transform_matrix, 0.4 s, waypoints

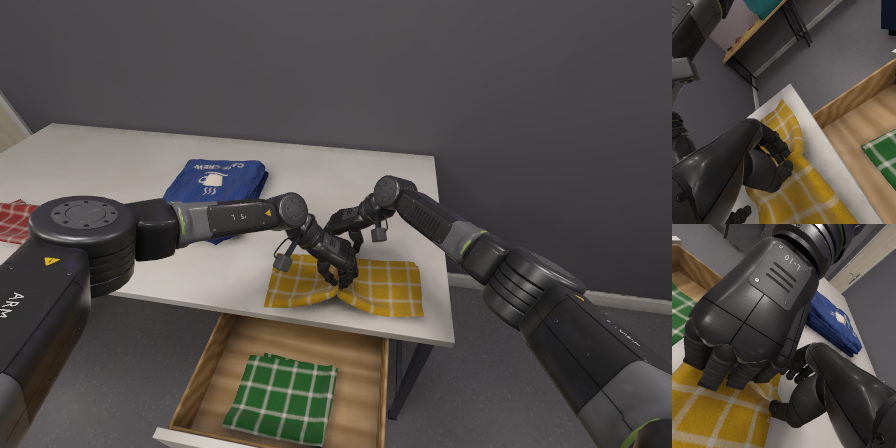R 586 -46 883, 1 2 -100, 27 96 2, 40, tips 14 20 124, 21 74 125, 4 75 125, -12 75 122, -28 77 109. L 485 -27 888, 1 0 -100, 17 99 0, 0, tips 16 -42 121, 21 -58 124, 4 -57 124, -13 -54 121, -28 -56 109. Base. Head -3 45. Camera 76 -5 1486, 71 -4 -71, -5 -100 0
right matrix: -0.962 0.274 0.012 0.586 0.275 0.961 0.021 -0.046 -0.006 0.023 -1.000 0.883; gripper: 0.040; thumb: 0.014 0.020 0.124; index: 0.021 0.074 0.125; middle: 0.004 0.075 0.125; ring: -0.012 0.075 0.122; little: -0.028 0.077 0.109
left matrix: -0.985 0.172 0.005 0.485 0.172 0.985 0.000 -0.027 -0.005 0.001 -1.000 0.888; gripper: 0.000; thumb: 0.016 -0.042 0.121; index: 0.021 -0.058 0.124; middle: 0.004 -0.057 0.124; ring: -0.013 -0.054 0.121; little: -0.028 -0.056 0.109
base: 0.000 0.000 0.000
head: -0.051 0.780

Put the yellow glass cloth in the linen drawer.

right matrix: -0.962 0.274 0.012 0.585 0.275 0.961 0.021 -0.045 -0.006 0.023 -1.000 0.876; gripper: 0.043; thumb: 0.015 0.018 0.124; index: 0.021 0.075 0.125; middle: 0.004 0.076 0.125; ring: -0.012 0.077 0.122; little: -0.028 0.079 0.109
left matrix: -0.985 0.172 0.005 0.484 0.172 0.985 0.000 -0.027 -0.005 0.001 -1.000 0.888; thumb: 0.016 -0.048 0.119; index: 0.021 -0.052 0.122; middle: 0.004 -0.055 0.123; ring: -0.012 -0.054 0.121
